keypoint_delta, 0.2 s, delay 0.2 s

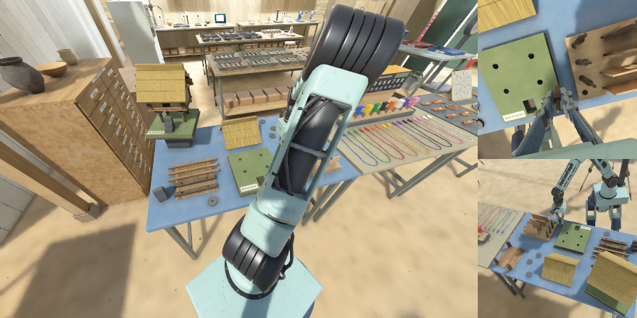R 211 537 549, 0 100 1, 96 0 27, 16. Base. Head -39 47. Camera 652, 0 73 69, 100 0 0

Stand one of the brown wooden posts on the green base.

R403495529515501506484501497
